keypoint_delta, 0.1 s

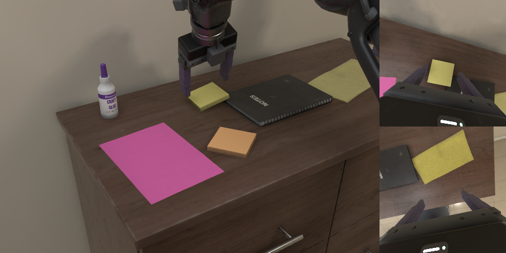R 431 314 830, 0 100 0, 87 0 50, 110. L 26 399 847, -2 90 43, 88 -18 44, 88. Camera 451, -1 52 85, 100 2 0

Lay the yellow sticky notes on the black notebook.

R500500500500501501500501501 L501520504499500501500500500
